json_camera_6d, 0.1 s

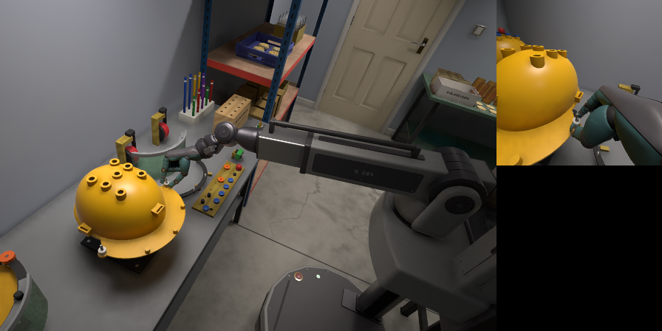R -240 50 829, -38 92 14, -92 -39 6, 0, tips 16 38 121, 15 67 123, 7 32 69, -8 29 64, -17 31 57. Base. Camera 782, 18 -74 -65
{"arm": {"position": [-0.240, 0.050, 0.829], "rotation": [-0.106, 0.111, -0.988, -0.920, -0.388, 0.055], "gripper": 0.000, "thumb": [0.016, 0.038, 0.121], "index": [0.015, 0.067, 0.123], "middle": [0.007, 0.032, 0.069], "ring": [-0.008, 0.029, 0.064], "little": [-0.017, 0.031, 0.057]}, "base": [0.000, 0.000, 0.000]}

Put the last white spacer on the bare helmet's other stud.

{"arm": {"position": [-0.240, 0.050, 0.829], "rotation": [-0.106, 0.111, -0.988, -0.920, -0.388, 0.056], "gripper": 0.001, "thumb": [0.016, 0.035, 0.122], "index": [0.015, 0.070, 0.123], "middle": [0.007, 0.032, 0.069], "ring": [-0.007, 0.029, 0.064], "little": [-0.017, 0.031, 0.057]}, "base": [0.000, 0.000, 0.000]}
